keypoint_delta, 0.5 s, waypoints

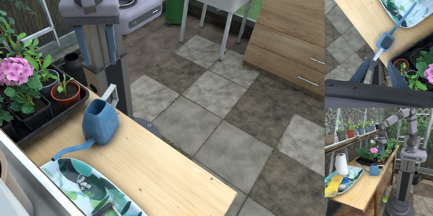R -160 416 531, -1 100 0, -99 -1 -11, 58. Camera 661, 2 76 65, 100 -3 0

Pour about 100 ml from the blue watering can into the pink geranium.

R514540528498499471502499526
